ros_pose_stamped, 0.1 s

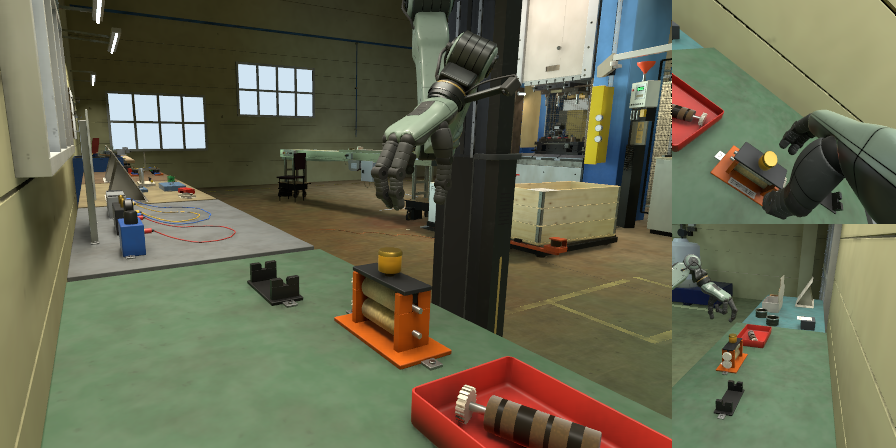R 432 448 236, 0 0 -100, 100 4 0, 74, tips 20 9 149, 31 103 150, 8 103 150, -13 48 80. Base. Camera 873 1032 330, -44 -88 -19, -90 45 0
pose: {position: {x: 0.4315, y: 0.4477, z: 0.2356}, orientation: {x: -0.691, y: -0.723, z: 0.001, w: 0.001}}
gripper: {position: 0.0744}
thumb: {thumb_x: 0.0196, thumb_y: 0.0094, thumb_z: 0.1485}
index: {index_x: 0.0308, index_y: 0.1027, index_z: 0.1499}
middle: {middle_x: 0.0083, middle_y: 0.1029, middle_z: 0.1495}
ring: {ring_x: -0.0134, ring_y: 0.0481, ring_z: 0.0797}
base: {forward: 0.0000, left: 0.0000, turn_left: 0.000}

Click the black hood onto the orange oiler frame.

finished: true
